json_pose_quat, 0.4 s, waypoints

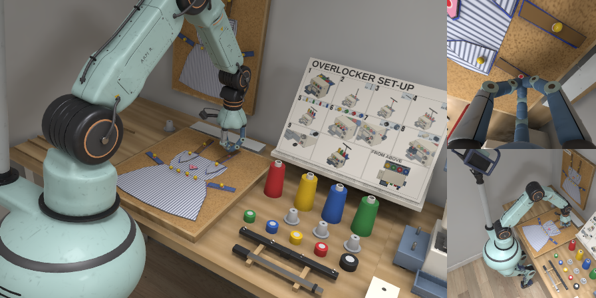R 497 -72 34, 5 -2 -100, 100 -3 5, 0, tips 0 -5 144, 7 4 145, -5 4 144. Base. Camera -525 -574 668, 78 40 -49, 50 -86 9
{"arm": {"position": [0.497, -0.072, 0.034], "rotation": [0.023, 0.718, 0.695, 0.011], "gripper": 0.000, "thumb": [0.000, -0.005, 0.144], "index": [0.007, 0.004, 0.145], "middle": [-0.005, 0.004, 0.144]}, "base": [0.000, 0.000, 0.000]}

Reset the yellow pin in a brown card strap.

{"arm": {"position": [0.496, -0.071, 0.023], "rotation": [0.016, 0.715, 0.699, 0.007], "thumb": [0.000, -0.002, 0.142], "index": [0.000, 0.000, 0.141], "middle": [0.001, 0.000, 0.140]}}
